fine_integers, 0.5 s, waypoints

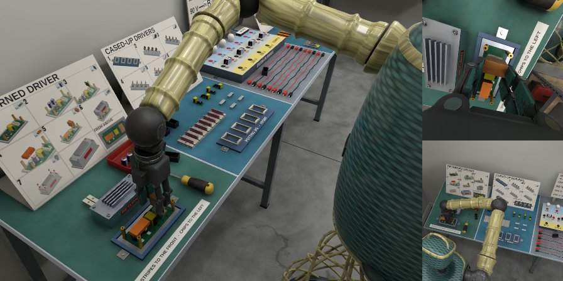R 587 216 75, -1 0 -100, -100 3 1, 41. Base. Camera 197 647 726, 37 -69 -62, -87 -49 3
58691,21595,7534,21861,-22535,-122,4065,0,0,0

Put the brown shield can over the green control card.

58662,21605,6355,21875,-22539,-94,3384,4,0,0
